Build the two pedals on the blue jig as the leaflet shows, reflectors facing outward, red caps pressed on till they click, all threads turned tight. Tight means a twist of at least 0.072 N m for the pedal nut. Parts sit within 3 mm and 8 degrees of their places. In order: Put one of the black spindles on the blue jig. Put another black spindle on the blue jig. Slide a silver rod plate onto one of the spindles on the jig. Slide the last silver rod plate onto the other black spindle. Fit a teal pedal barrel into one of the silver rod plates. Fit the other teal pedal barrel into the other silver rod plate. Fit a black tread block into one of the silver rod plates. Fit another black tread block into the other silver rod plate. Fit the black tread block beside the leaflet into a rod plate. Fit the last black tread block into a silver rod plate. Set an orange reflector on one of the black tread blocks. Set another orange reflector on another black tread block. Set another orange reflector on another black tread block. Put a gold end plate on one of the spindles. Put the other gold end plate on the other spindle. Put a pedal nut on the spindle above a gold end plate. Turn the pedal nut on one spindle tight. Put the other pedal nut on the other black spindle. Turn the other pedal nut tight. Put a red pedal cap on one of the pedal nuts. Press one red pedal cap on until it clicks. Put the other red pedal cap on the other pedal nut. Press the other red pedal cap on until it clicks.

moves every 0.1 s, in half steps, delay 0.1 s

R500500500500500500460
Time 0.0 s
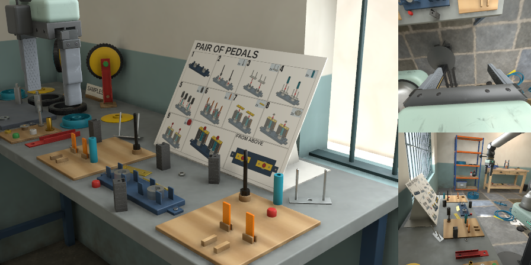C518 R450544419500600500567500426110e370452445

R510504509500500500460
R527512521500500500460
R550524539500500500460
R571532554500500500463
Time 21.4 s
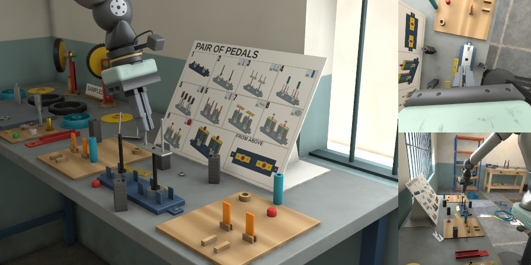C518 R474577483525596484446500416004e393463479

R502556501496500505500
R504560501493500508500
R503556503493500508500
R501542503494500506500
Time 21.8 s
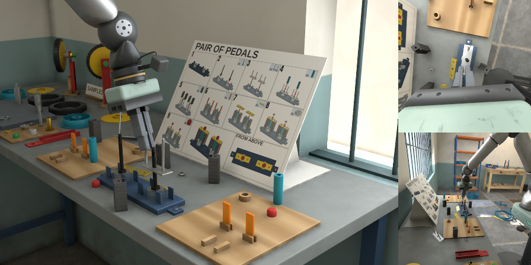C518 R474590483520596480446494416004e401470484

R500526500
R500516500
R501508503
hold
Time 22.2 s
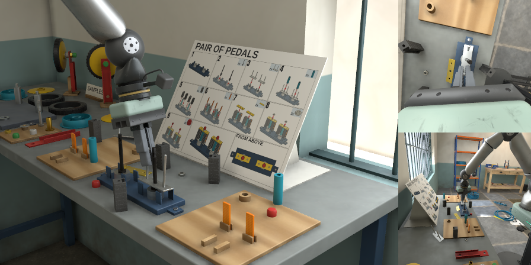C518 R475595484518596478446491416004e404473486

R500500500503500497500
R498500499507500492500
R499502497507500492500
R499502497506500494500
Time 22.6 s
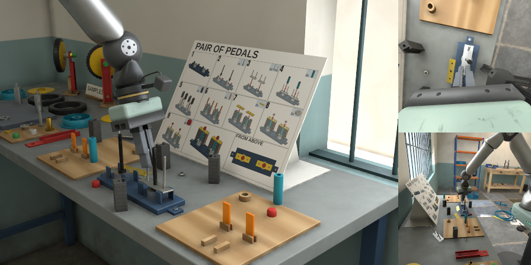C518 R474596484522596481446496416004e403471485

R498502499504500495500
R498502499
hold
hold
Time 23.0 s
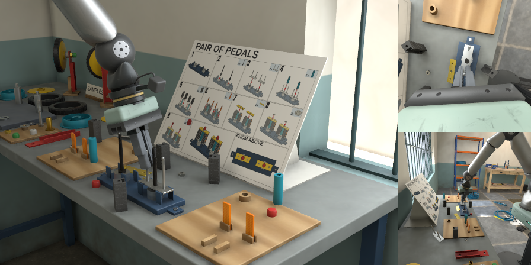C518 R474596483525595483446500416004e402471485

R500502500502500501510
hold
hold
hold
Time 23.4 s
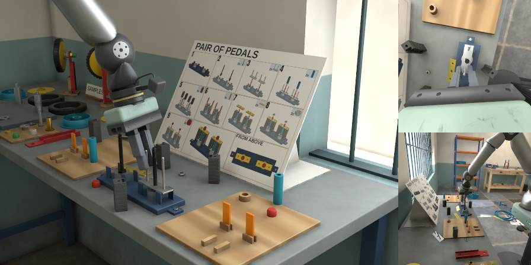C518 R474596483525596484446500416014e402471484

R500488500
R500470500
R500450500
R500438500
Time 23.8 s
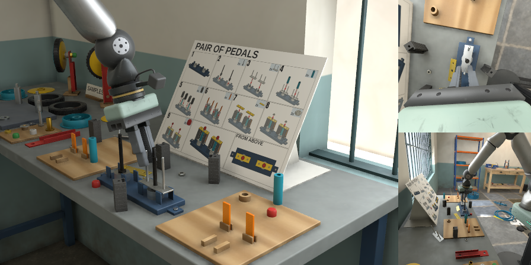C518 R474592484525596484446500416014e399468482

R498442508499496502500
R495460522501490504500
R490478549503480505500
R483490579504468508500
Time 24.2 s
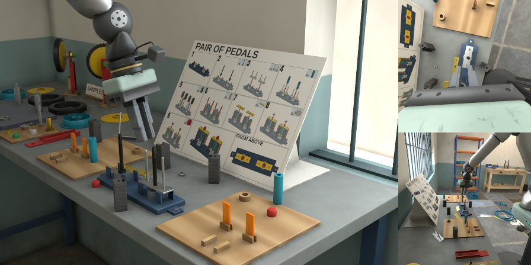C518 R473581487524596486451500413014e394464479

R476500601506456514500
R475506612505448516500
R474508615505440518500
R469508616502434521500
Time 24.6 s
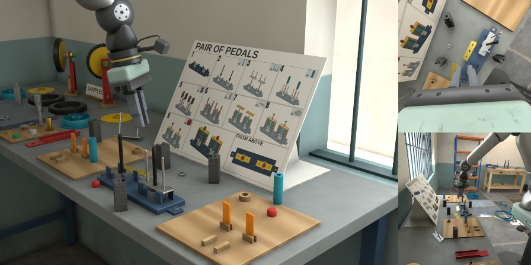C518 R468581510517599497485499401014e397466481

R470510612499432523500
R470512614496430524500
R470514612495428523500
R472514608491428520500e545562550
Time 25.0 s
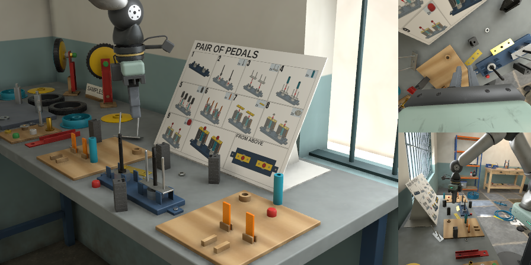C518 R461583536499600499538499407014e406475489

R472514608488430517500e537570560
R474516607486434517500
R475516605485438514500
R478516602486444510500
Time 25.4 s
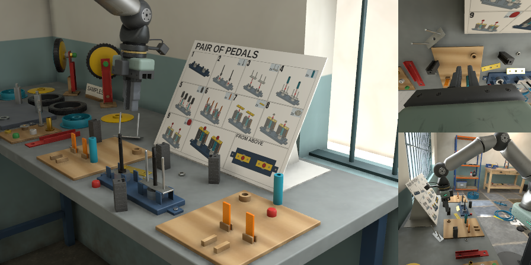C518 R455586560489598485580500440014e412493505

R481516593487452506500
R484516577491464503500
R488514557493476502500
R494512538496484501500
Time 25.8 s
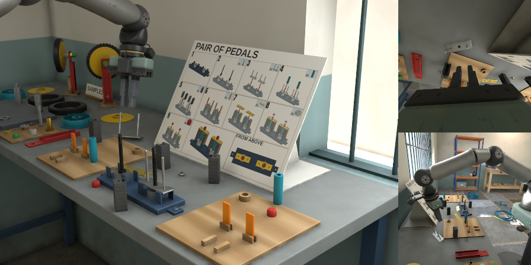C518 R450590579491596473595501469014e409512521

R497508522498492499500
hold
hold
hold
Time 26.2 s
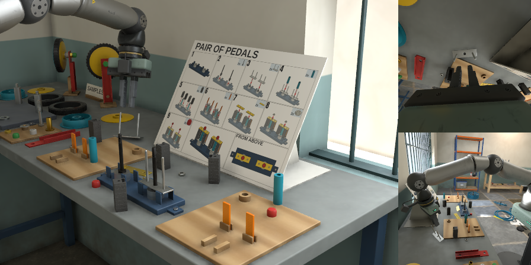C518 R449591583492595471597500475014e408516524

hold
R500500500500500500540
R500500500500500500540
R500500500500500500540
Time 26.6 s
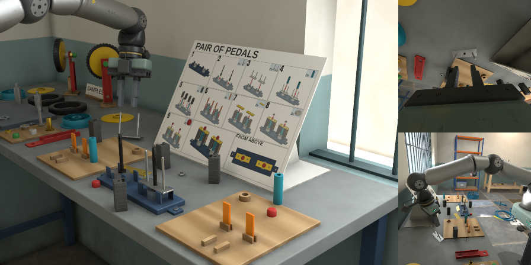C518 R449591583492595471597500474054e408516524

R500500500500500500523
hold
hold
hold
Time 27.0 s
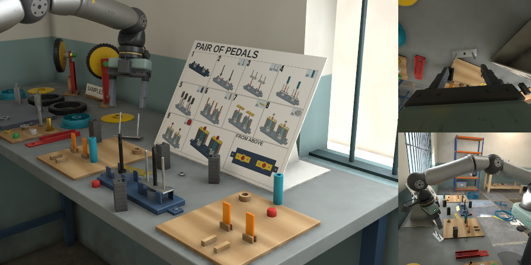C518 R449591583492595471597500474077e408516524

hold
R500502500
R500510500497498501500
R501518498496498501500
R500526500
R502532501
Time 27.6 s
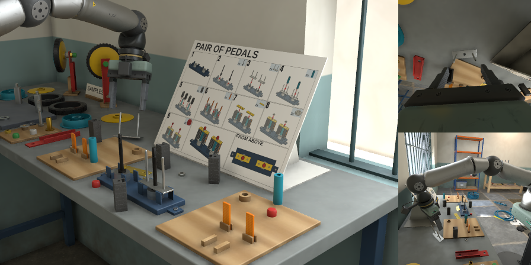C518 R449594582492595469597500475077e408519525

R502546501
R500552500
R500544500
R500530500
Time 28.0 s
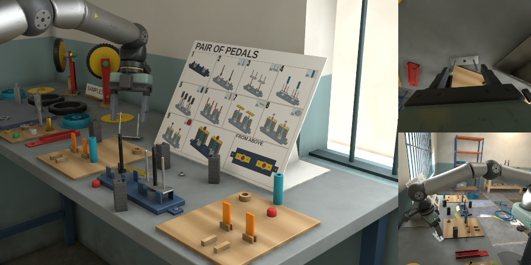C518 R449604582492595469597500475077e409525526

R500514500
hold
hold
R500500500
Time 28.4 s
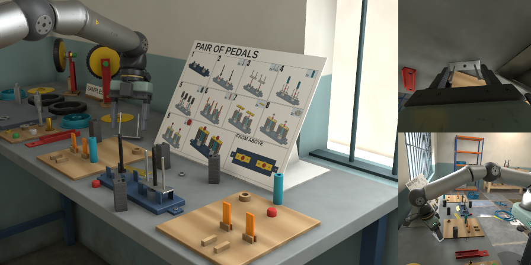C518 R449607582492595469597500475077e409526526

R500500500500500500460
R500500500500500500460
R500500500500500500460
R500500500500500500490
R500496500500500500490
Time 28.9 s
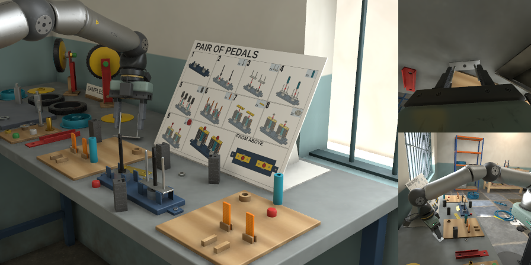C518 R449607582492595469597500475058e409526526

R501480498500500500490
R501460490502502501500
R503446465504508499500
R506440437507512498500
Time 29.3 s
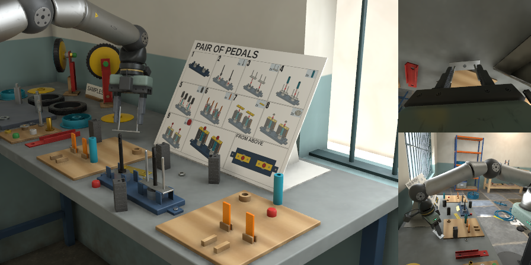C518 R450599579492595471596500473058e410516522

R507440414509518497500
R507446399509522497500
R509452394512524495500
R509456392512524495500
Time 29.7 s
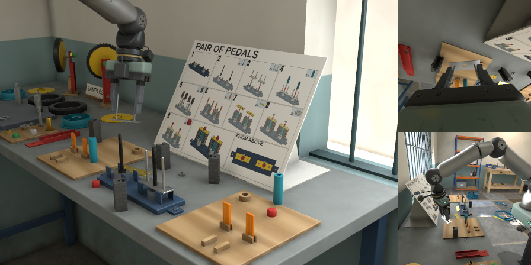C518 R452587558491598481591500458058e410489503

R508460389510526495500e484418407
R510464390511526493500
R511468388511526493500
R511470388511524493500
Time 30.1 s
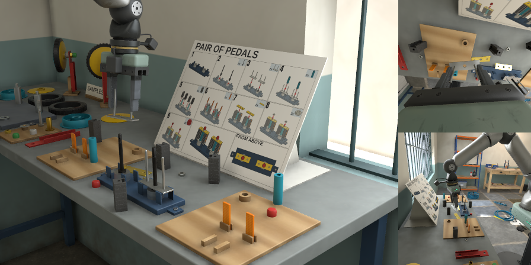C518 R454579533494599491580500440058e405472483

R511474388509522492500
R510478390509522492500
R509488406506516494500
R508496423504512495500
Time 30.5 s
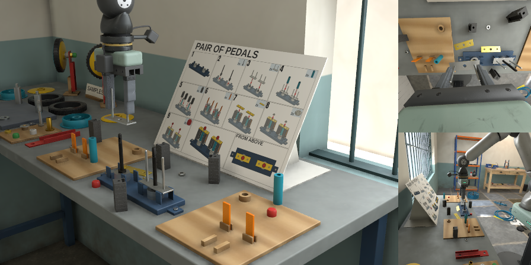C518 R457575509499600499570500429058e397463469

R506506449501508496500
R503510472501504498500
R502508488500502500500
hold
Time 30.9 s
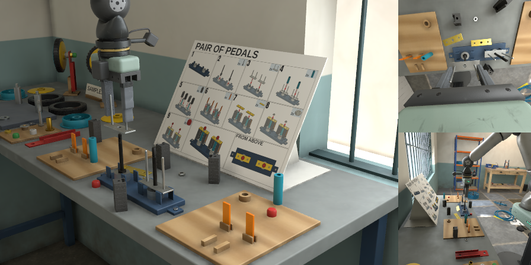C518 R458576501501600500567500426058e395462466

R500500500
hold
R500502500
R500504500
R500508500499498502500
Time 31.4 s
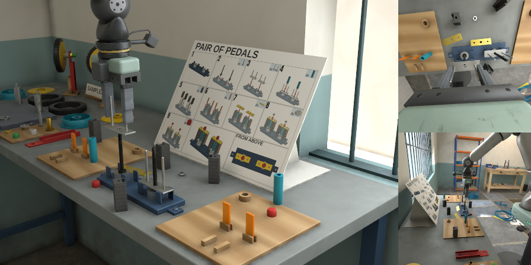C518 R458577501500600500567500426058e396462466

R500510500
R500510500
R500508500
R500508500
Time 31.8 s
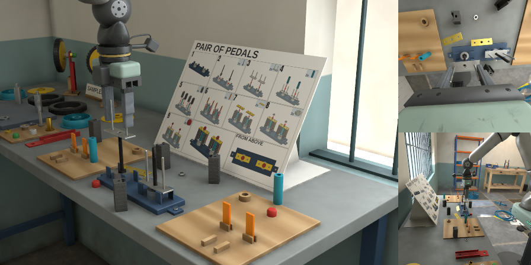C518 R458579501500600500568500426058e397463466

hold
hold
hold
R499520502
R501542503502500501500
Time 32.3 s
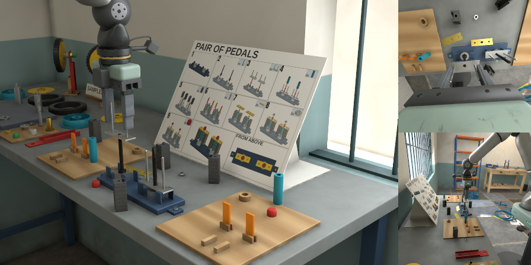C518 R458580501500600500567500426058e398464467

R502556501506500496500
R499560497507500490500
R497554497507500492500
R499542497506500494500
